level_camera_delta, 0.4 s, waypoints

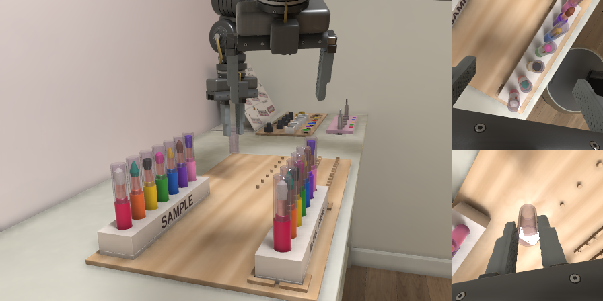R 10 176 917, -1 100 0, 87 1 50, 23. L 71 56 569, 0 91 42, 100 0 -1, 110. Base. Camera 315, -1 24 97, 100 4 0

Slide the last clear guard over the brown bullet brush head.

R553420413500500500497 L500500500 B500500500
